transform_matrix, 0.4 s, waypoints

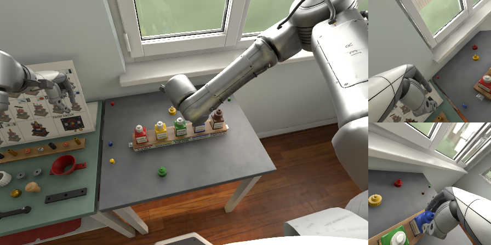R 571 -178 113, 0 0 -100, 53 -85 0, 29, tips 15 29 134, 26 74 135, 7 74 135, -11 47 60. L 598 241 250, 0 0 -100, -98 21 0, 13, tips 15 -30 134, 16 -71 135, 7 -47 80, -11 -44 71. Base. Head -13 51. Camera 130 -16 655, 61 -14 -78, -23 -97 0
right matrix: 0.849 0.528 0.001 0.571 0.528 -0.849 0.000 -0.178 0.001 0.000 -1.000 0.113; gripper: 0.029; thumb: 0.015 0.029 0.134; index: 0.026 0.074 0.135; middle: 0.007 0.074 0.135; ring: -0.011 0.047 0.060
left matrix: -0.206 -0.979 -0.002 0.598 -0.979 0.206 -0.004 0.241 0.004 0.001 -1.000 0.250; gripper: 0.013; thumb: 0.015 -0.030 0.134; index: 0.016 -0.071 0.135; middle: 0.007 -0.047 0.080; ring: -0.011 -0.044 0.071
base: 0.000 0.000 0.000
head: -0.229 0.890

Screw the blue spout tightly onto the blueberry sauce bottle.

right matrix: 0.849 0.528 -0.002 0.571 0.528 -0.849 0.002 -0.178 0.000 -0.003 -1.000 0.111; gripper: 0.034; thumb: 0.015 0.025 0.134; index: 0.026 0.078 0.135; middle: 0.007 0.078 0.135; ring: -0.011 0.046 0.060
left matrix: -0.206 -0.979 -0.002 0.598 -0.979 0.206 -0.004 0.241 0.005 0.002 -1.000 0.250; index: 0.017 -0.070 0.136; ring: -0.011 -0.044 0.070
